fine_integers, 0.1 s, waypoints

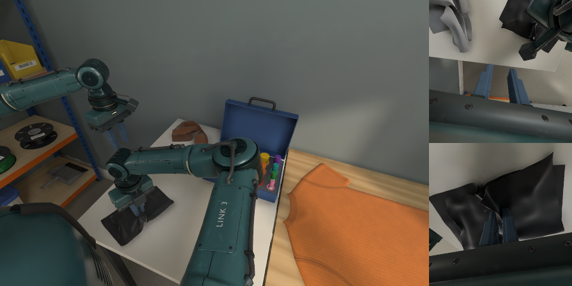R 348 91 14, 0 0 -100, 91 -40 0, 8. L 443 191 185, 0 -9 -100, -99 11 -1, 26. Base. Camera 78 -235 605, 73 24 -64, 35 -93 5
34757,9110,1353,26313,17153,86,813,44335,19075,18530,20595,-22909,952,2587,0,0,0

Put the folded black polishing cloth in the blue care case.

34667,9047,1782,26207,17100,15,605,44376,19083,18477,20590,-22904,949,2587,-16,18,0
